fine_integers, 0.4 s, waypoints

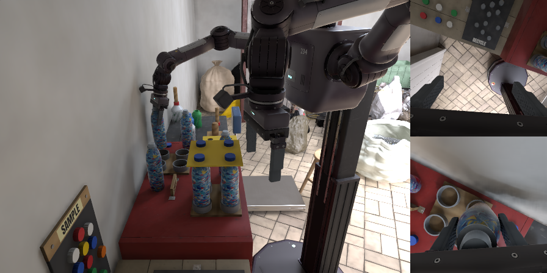R 645 -360 1116, 24 7 -97, 28 -96 0, 62. L 453 428 1310, 0 0 -100, 0 -100 0, 110. Base. Camera 665 882 1602, -18 -88 -43, -97 22 -4
64495,-35984,111636,-30507,-4433,-3879,6199,45278,42849,130976,31394,-1,5,11000,0,0,0

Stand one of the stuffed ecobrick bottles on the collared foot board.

64749,-36054,111509,-30511,-4433,-3861,5012,45601,42787,130826,31402,-7,-19,11000,24,-5,-2
